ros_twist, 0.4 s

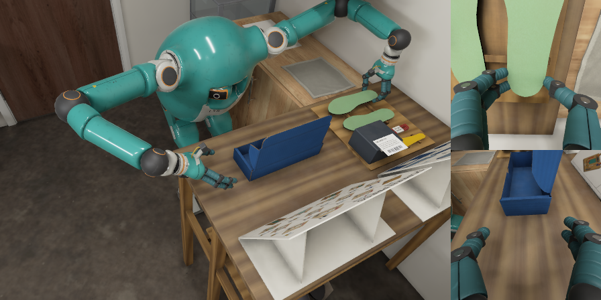R 466 -226 916, 6 84 -53, 100 -7 -1, 116, tips 0 -67 146, 12 66 147, -12 66 147. L 432 504 906, 0 -5 -100, -100 10 0, 50, tips 0 35 145, 12 -34 147, -12 -30 146. Base. Camera 992 -602 1716, -54 40 -74, 53 84 7

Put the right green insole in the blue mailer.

right_twist: {linear: {x: 0.000, y: 0.000, z: 0.000}, angular: {x: 0.00, y: 0.00, z: 0.00}}
right_gripper: {position: 0.116}
right_thumb: {thumb_x: 0.000, thumb_y: 0.000, thumb_z: 0.000}
right_index: {index_x: 0.000, index_y: 0.000, index_z: 0.000}
right_middle: {middle_x: 0.000, middle_y: 0.000, middle_z: 0.000}
left_twist: {linear: {x: 0.009, y: -0.173, z: 0.089}, angular: {x: 0.00, y: 0.00, z: 0.02}}
left_gripper: {position: 0.035}
left_thumb: {thumb_x: 0.000, thumb_y: 0.000, thumb_z: 0.000}
left_index: {index_x: 0.000, index_y: 0.000, index_z: 0.000}
left_middle: {middle_x: 0.000, middle_y: 0.000, middle_z: 0.000}
cmd_vel: {linear: {x: 0.000, y: 0.000}, angular: {z: 0.000}}
